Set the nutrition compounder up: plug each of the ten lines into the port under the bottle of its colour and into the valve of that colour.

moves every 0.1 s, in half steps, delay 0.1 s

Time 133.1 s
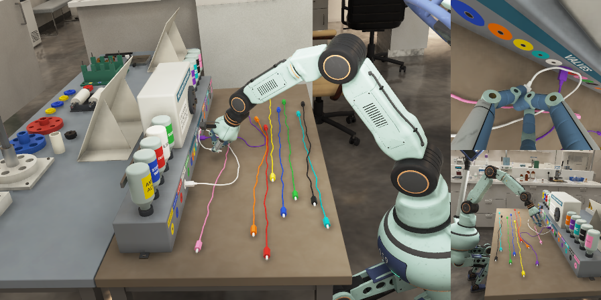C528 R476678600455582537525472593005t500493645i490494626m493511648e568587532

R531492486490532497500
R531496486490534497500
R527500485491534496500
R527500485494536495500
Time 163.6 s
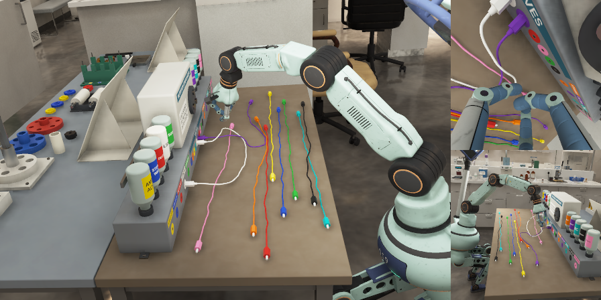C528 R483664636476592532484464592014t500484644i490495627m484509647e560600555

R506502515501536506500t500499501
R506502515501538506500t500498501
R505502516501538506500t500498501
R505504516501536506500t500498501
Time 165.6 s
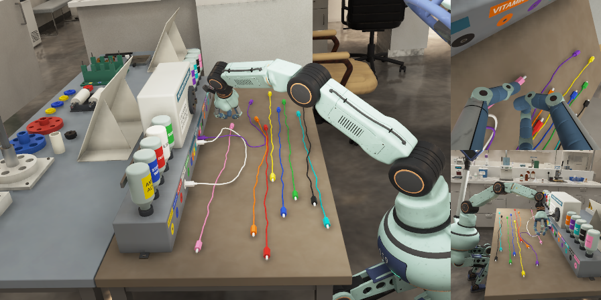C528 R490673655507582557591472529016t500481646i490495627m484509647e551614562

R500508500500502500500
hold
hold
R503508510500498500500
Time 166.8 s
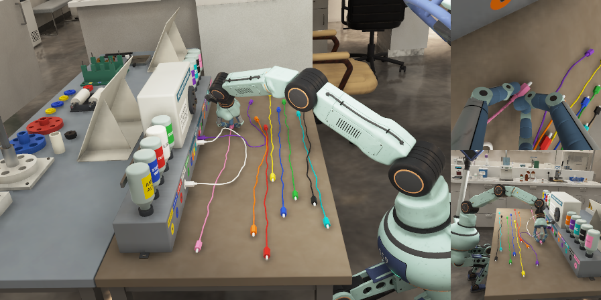C528 R491683659507582557591471530016t500481646i490495627m484509647e550619565

hold
Rt500509500m508495500
Rt500511500m511494499
hold
Rt500509499m511493496
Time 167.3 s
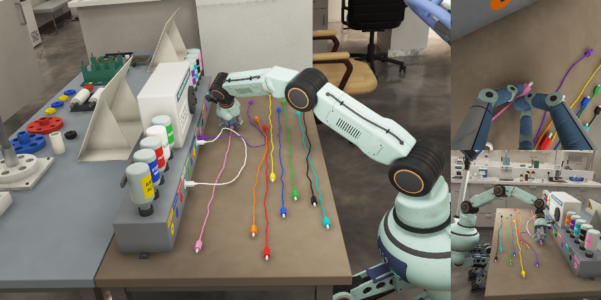C528 R491683659507582557591471531009t500488647i490495627m489508648e550619565

Rt500512497m515489493
Rt500515494
Rt500515492
Rt500514491
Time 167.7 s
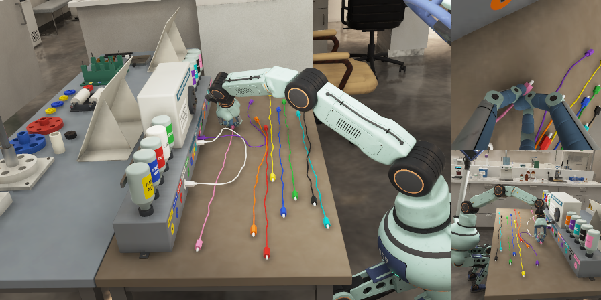C528 R491683659507582557591471531006t500492648i490495627m492511649e550619565

Rt500512490
hold
hold
hold
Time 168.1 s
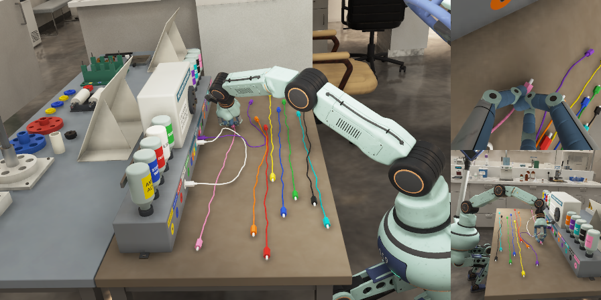C528 R491683659507582557591471531005t500493645i490495627m494512649e550619565

R500486500502500501500
R503472500503500502500
R508460499503498502500
R516454499
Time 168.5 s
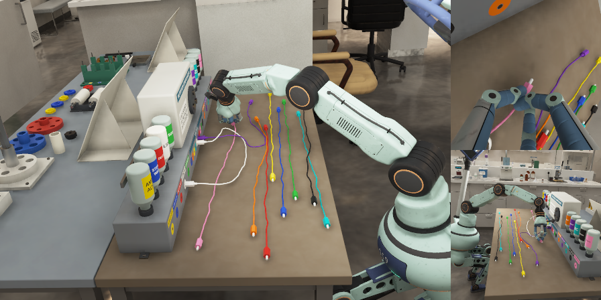C528 R491680659506582557591472530005t500493645i490495627m494512649e551617565

R530456498498498499500
R538460496
R537470498498500499500
R530482498498502499500
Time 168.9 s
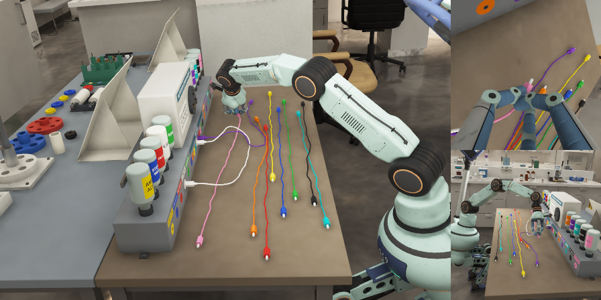C528 R498670658505582558591472532005t500493645i490495627m494512649e555610562

R517494498
R506496499498502499500
hold
hold
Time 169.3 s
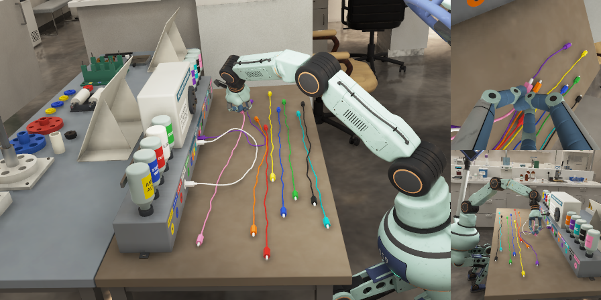C528 R501668658506582557591472531005t500493645i490495627m494512649e557606561

R500500500
hold
B500499500
B499495500
B497491500
B496487500
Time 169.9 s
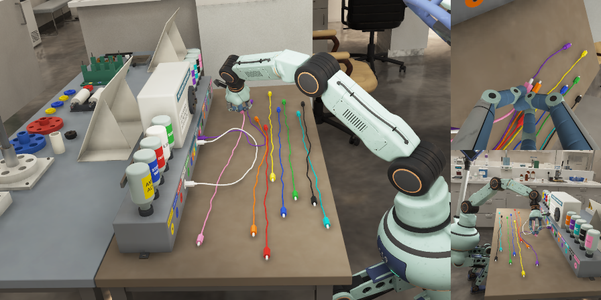C528 R501668659507582557591471531005t500493645i490495627m494512649e557607562

B496484500
B495481500
B494478500
B493475500
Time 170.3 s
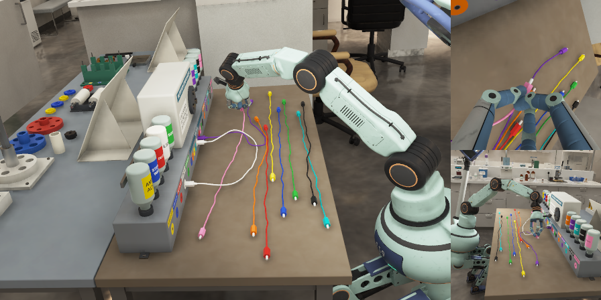C528 R501668665507582557591471531005t500493645i490495627m494512649e557607569

B492472500
B491469500
B491467499
B491466499
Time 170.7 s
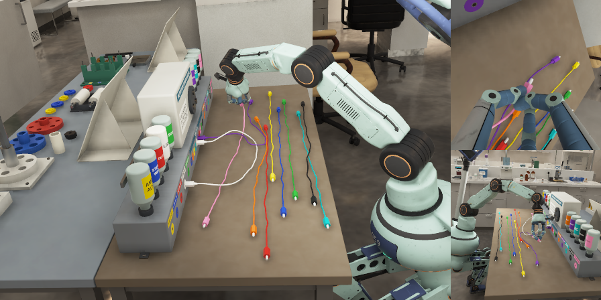C528 R501668680507582557591471531005t500493645i490495627m495512649e557607581

B490465500
B489462500
B489461500
B490462499
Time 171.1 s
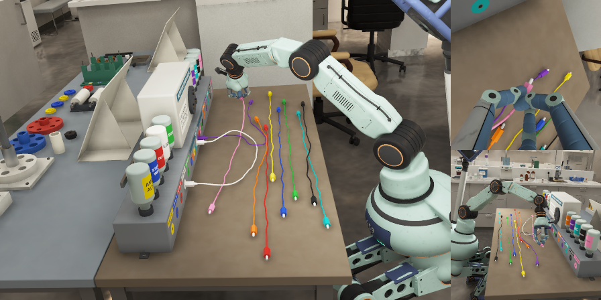C528 R501668697507582556591472531005t500493645i490495627m495512649e557607597

B490462499
B489462500
B489461500
B489461500
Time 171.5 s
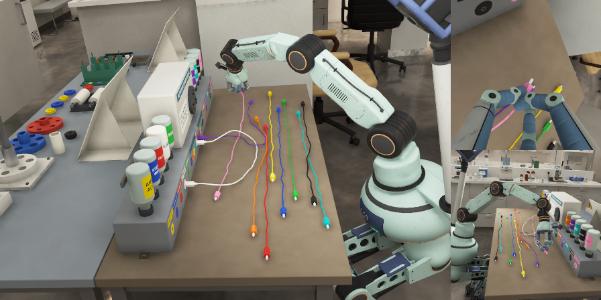C528 R501668714507582557591471530005t500493645i490495627m495512649e557607615

B490464500
B490465500
B491467499
B492469499
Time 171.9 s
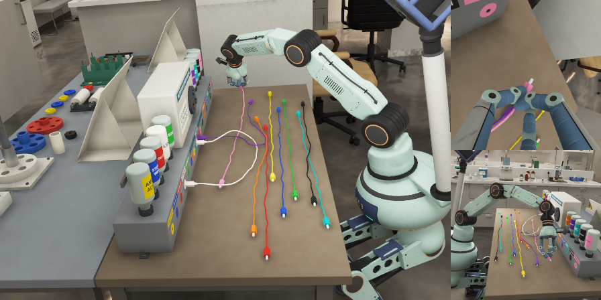C528 R502668731507582556591471530005t500493645i490495627m495512649e557607631

B492471500
B492474500
B493477500
B495480500
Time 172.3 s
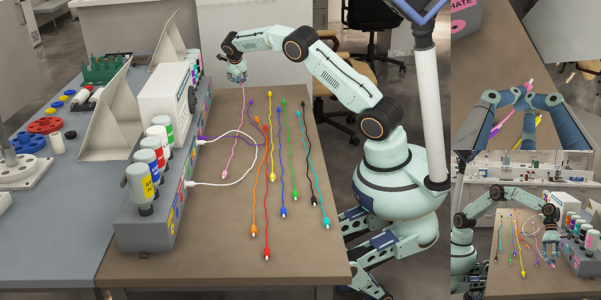C528 R502668743507582556591471530005t500493645i490495627m495512649e557607645

B496483500
B496487500
B497490500
B498494500
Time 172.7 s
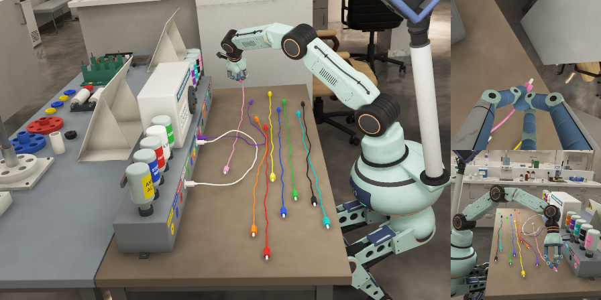C528 R502668750507582556591471530005t500493645i490495627m495512649e557607653

hold
hold
hold
hold
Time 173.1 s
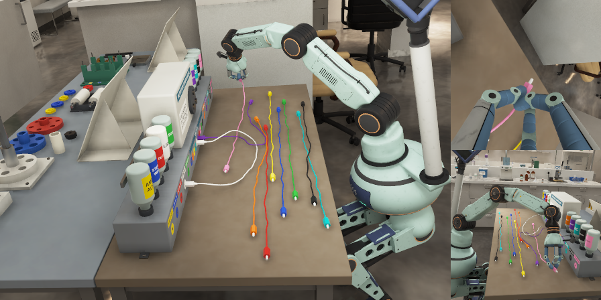C528 R502668751507582556591471530005t500493645i490495627m495512649e557607654

hold
R494496491500498500500
R489494481498496499500
R485494476493486500500
R486500479485474496500
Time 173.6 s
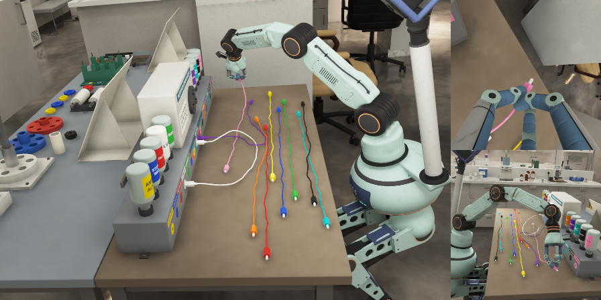C528 R501668749506582556590471532005t500493645i490495627m495512649e557606653

R489500484482468497500
R491502486482468497500
R494500488483466499500
R493502490484464501500
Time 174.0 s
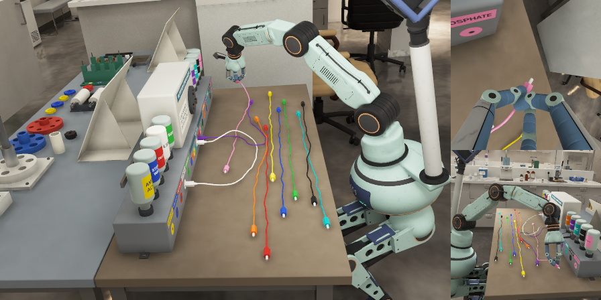C528 R498668746498588548582474551005t500493645i490495627m495512648e559605653

R492502491486464502500
R490502493488464503500
R490502493489464504500
R492504494491464506500
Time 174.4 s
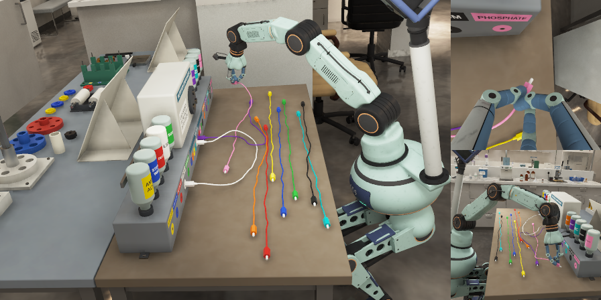C528 R496668743487592536566481573005t500493645i490495627m495512648e561604655

R491504496492464507500
R490504497493464510500
R490506497494464511500
R488508499494464511500
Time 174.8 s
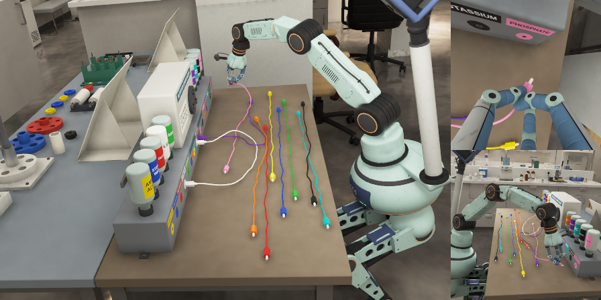C528 R493669741472593523541490591005t500493645i490495627m495512648e563604658

R487508500496464512500
R487508500499464514500
R486508499502466517500
R483512502503468515500
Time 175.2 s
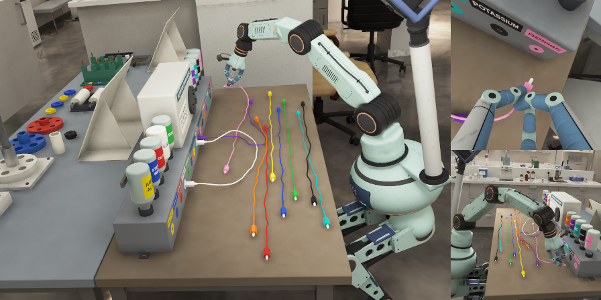C528 R490671740459590511515495599005t500493645i490495627m495512648e565606662

R475516503503474512500
R468516503503482510500
R477512500
hold
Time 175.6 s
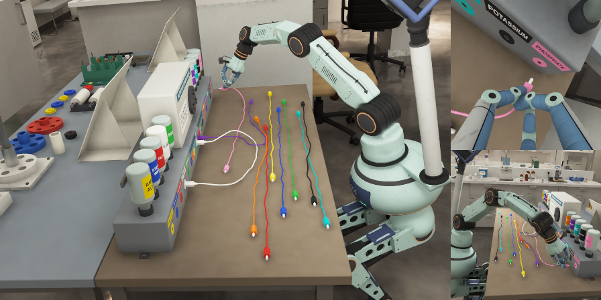C528 R484673741449586505497493600005t500493645i490495627m495512648e564610666

R500500500500500500500
hold
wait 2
R500498500
R497498500
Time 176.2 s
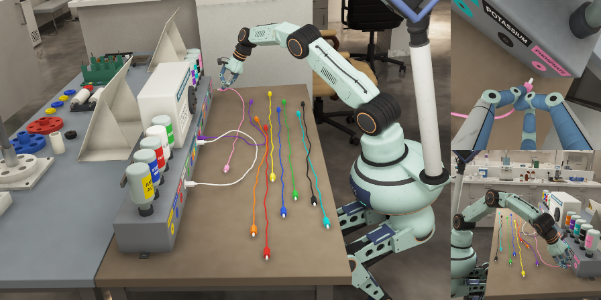C528 R483674741449586504496493600005t500493645i490495627m495512648e564611667

R493498500
R490500500500502500500
R488500499
R488498499500502497500
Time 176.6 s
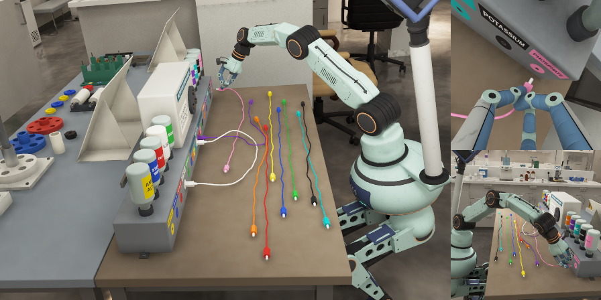C528 R482674741449586505497493600005t500493645i490495627m495512648e563612667

R491498498500502497500
R491500498
R488500499500502500500
R488500499500504500500
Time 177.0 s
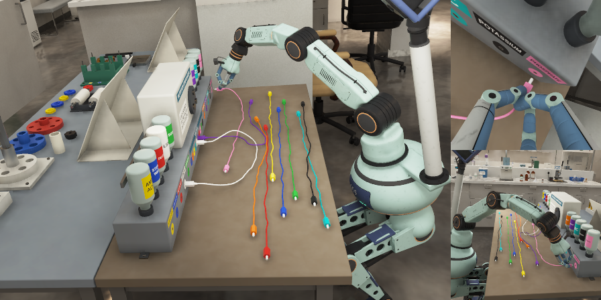C528 R480673741450586505498493600005t500493645i490495627m495512648e562613667

R488498499
R490498500501502498500
R492500501
R493502500499500504500
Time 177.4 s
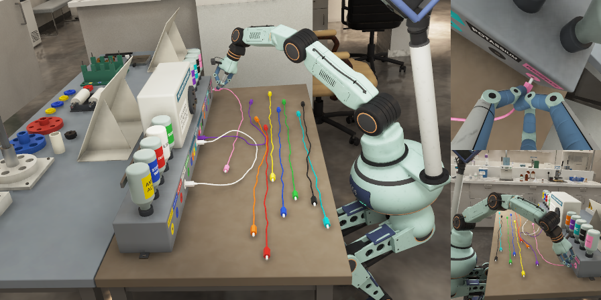C528 R477673740451587507500492600005t500493645i490495627m495512648e561615667

R497504500500500513500
R500502503501496511500
R496496505501486496500
R493496502498490483500
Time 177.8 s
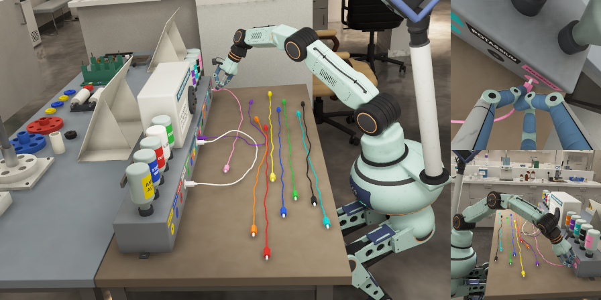C528 R476673741446584506498492600005t500493645i490495627m495512649e561614667

R491496498499506479500
R494496495500516487500
R496500495501518506500
R498504496501512516500
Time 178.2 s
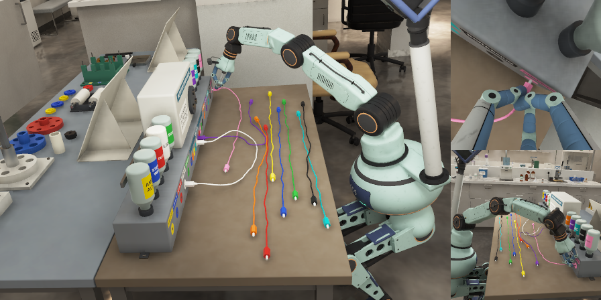C528 R476673741456589506500493600005t500493645i490495627m495512648e558621670

R500504500502496514500
R496502502501490506500
R493500502500494497500
R490498503500498493500
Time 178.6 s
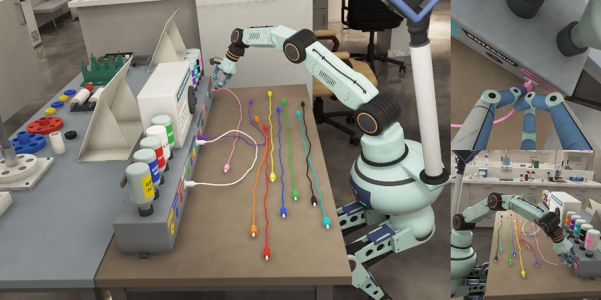C528 R475673740449586507501493600005t500493645i490495627m495512649e560615667

R492500501
R493500500
hold
R496502499
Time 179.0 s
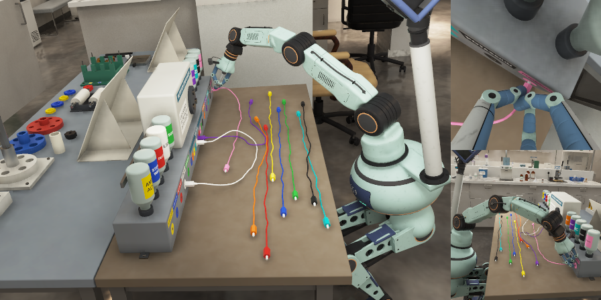C528 R475673741451587507500493600005t500493645i490495627m495512649e559618669

R498502499500500503500
hold
R498502499
hold
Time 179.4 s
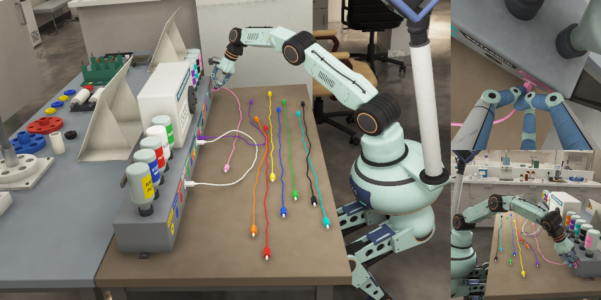C528 R475673741450587507500492600005t500493645i490495627m495512649e559617668

hold
hold
Rt500483499m489506500
Rt500487497m490506499
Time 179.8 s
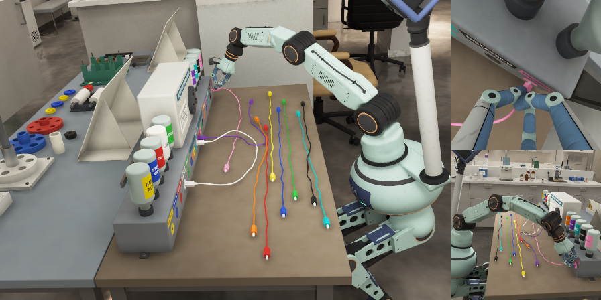C528 R475673741450586507500492600005t500493645i490495627m495512648e560617668

Rt500486497m490507499
Rt500492501m493502500
Rt500497503m496497500
Rt500500504m498495500
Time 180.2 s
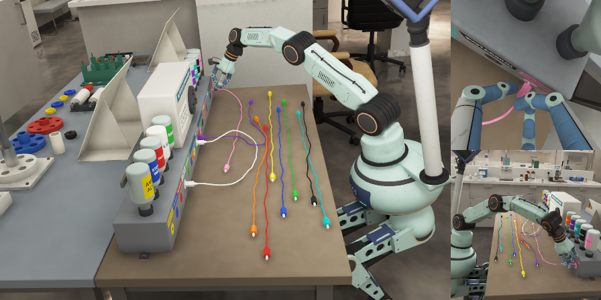C528 R475673740450586507500492600023t500476643i490495627m484517647e559617668

Rm499495499
Rt500503500
hold
Rt500500501
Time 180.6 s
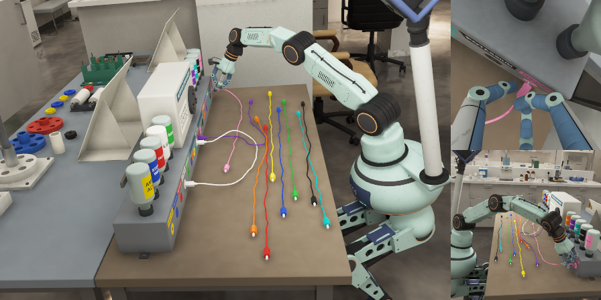C528 R475673741450586507500492600020t500478646i490495627m482511647e559617668

hold
hold
R513496500501496498500
R523492500507486498500
R526490499520462497500
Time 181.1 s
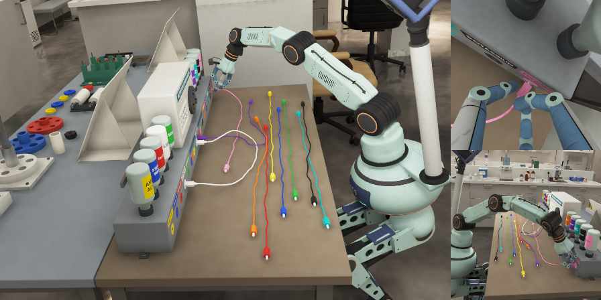C528 R476673740451587506499492600020t500478647i490495627m482511646e560617668

R521492499534436496500
R514494498543420493500
R508496499547410491500
R504498501550406491500
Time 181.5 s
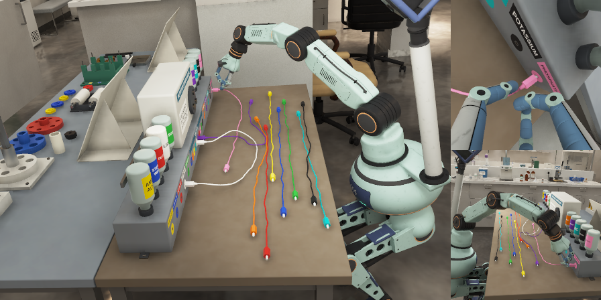C528 R480671740451587505458471586020t500477647i490495627m482511646e562613667

R502500501552406492500
R500500500546414492500
R498500499536430492500
R500500500521458496500
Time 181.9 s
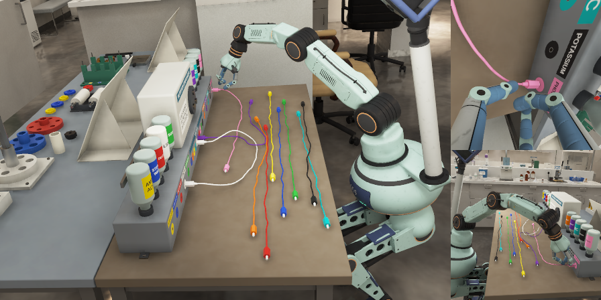C528 R481671740453588505416454528020t500477647i490495627m482511646e562614668

R500500500
hold
R500500500500500500500
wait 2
R498502499t500508501i509505496m502498491
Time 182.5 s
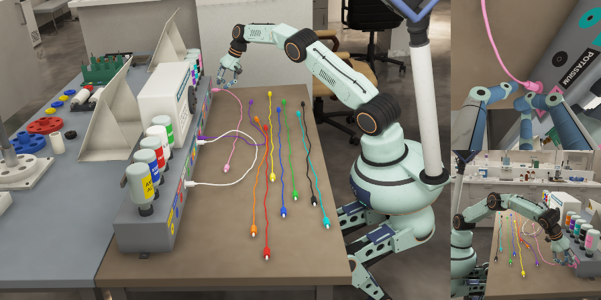C528 R481671740454589504412454507020t500477647i490495627m482511646e562615668

R497502498499500502500t500520500i527515482m502498467
R497504498m500499465
R498506499t500513499
R498508499t500504500m496502493
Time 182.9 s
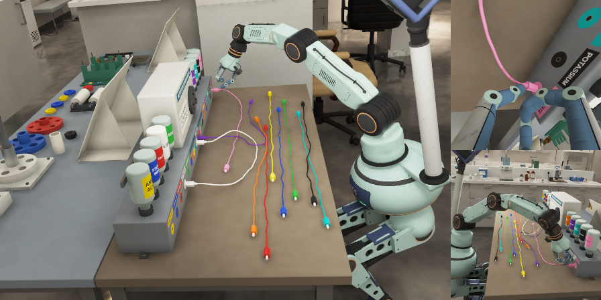C528 R480671740453588504412453507005t500493648i509505612m487507619e561615668

R497508498t500504499m498501497
hold
Rt500501499
R497500500t500501500
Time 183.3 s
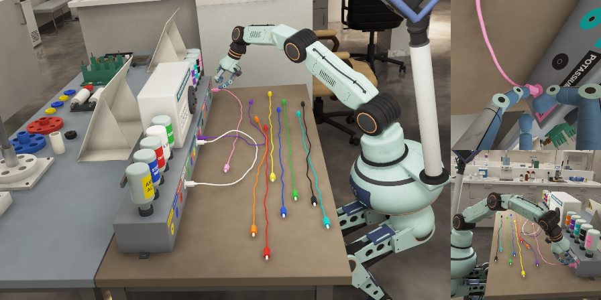C528 R480673740453588504412453507009t500500647i516510609m483509609e561615668

R493500502
R490500503
R493498502
R490496503t500501499
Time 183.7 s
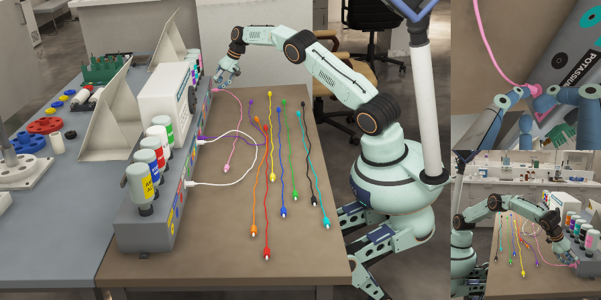C528 R479673740453588504412453507010t500499648i517510609m483509609e561616669

R488496503
R486494502t500504497
R484492501
R483494499t500508496
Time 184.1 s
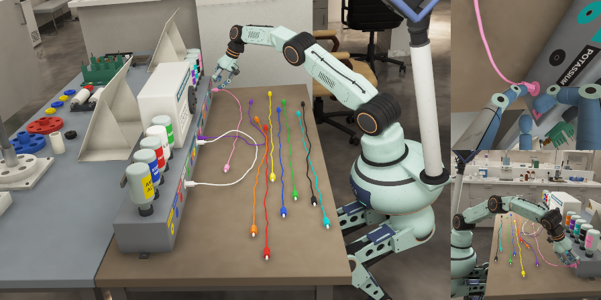C528 R478672740454589504412454507013t500494650i517510609m483509609e560619670

R483500499t500508496
R482504501
R482506501500500503500t500510495
R482506501t500512494
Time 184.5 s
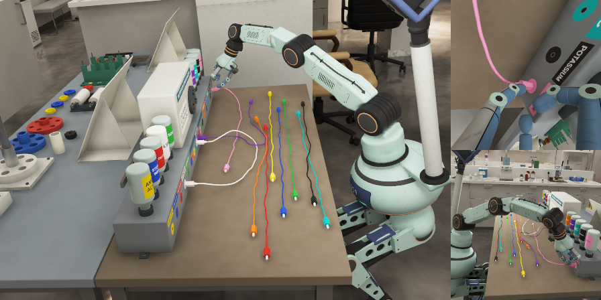C528 R477670741454589504412454508015t500491650i517510609m483509609e559621671

R484502501t500514493
R483500499t500516492
R481502498t500518491
R481502498t500520490
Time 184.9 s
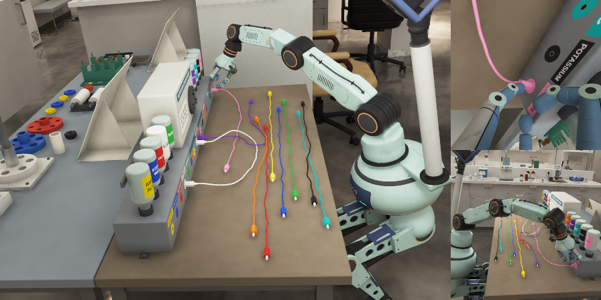C528 R475670741454589504411454508017t500489651i517510609m483509609e559623672

Rt500521489
R483500499t500523488
R480500500t500524487
Rt500526486
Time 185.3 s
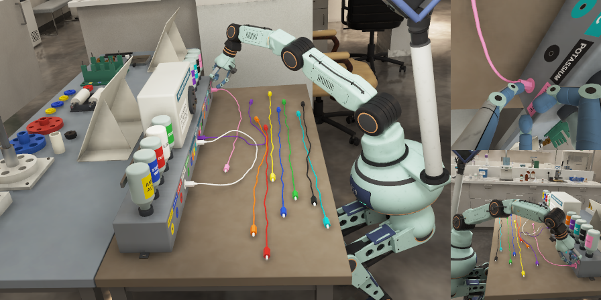C528 R475670741455589504411455508017t500489651i517510609m483509609e558624672

Rt500527485
R480502500t500529484
R483506499t500530483
R501510498t500531482
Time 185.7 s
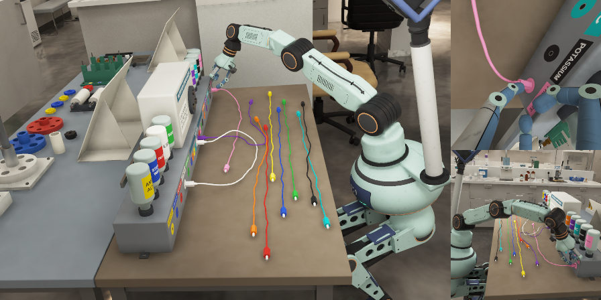C528 R475670741455589503411455508017t500489652i517510609m483509609e558625673

R522512497t500531481
R521498496t500530479
R512482497t500512491
R507486500t500491507
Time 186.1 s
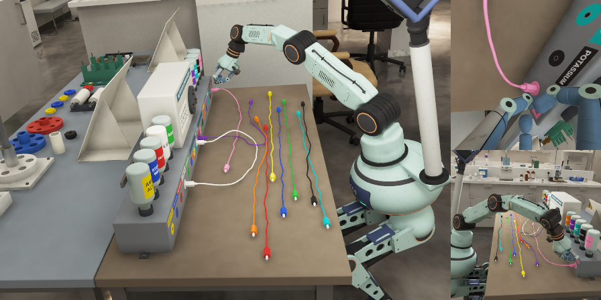C528 R479671740453588504412453507023t500521632i517510609m483509609e560617669

Rt500484512
Rt500486510
Rt500489506
hold
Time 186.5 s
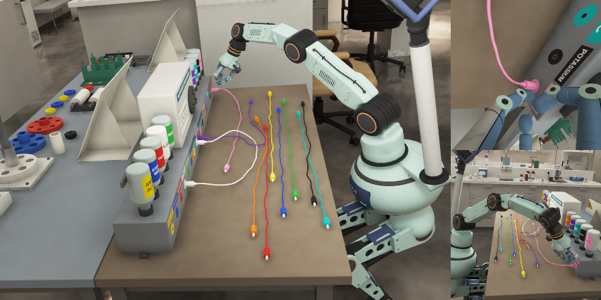C528 R479669740453588504412453507013t500505644i517510609m483509609e561616669

Rt500496502
hold
R499500502
hold
hold
